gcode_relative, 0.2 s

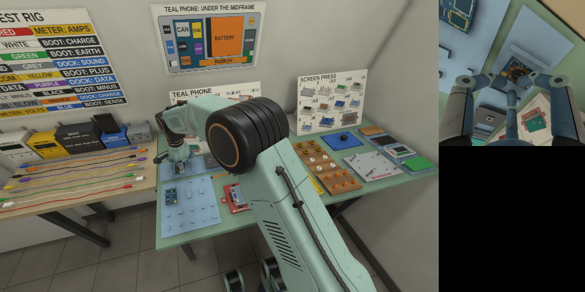R 521 241 823, -1 0 -100, 100 0 -1, 20, tips 0 -17 132, 16 9 133, -16 9 133. Base. Head -14 46. Camera 63 190 1396, 68 -17 -72, -25 -97 0

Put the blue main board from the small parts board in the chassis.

G91 G1 X-19.7 Y6.0 Z17.1 A0.0 B0.0 C0.0 S19.1
M100 (index) -1.1 -0.2 0.3
M100 (middle) 1.4 -0.3 -0.3
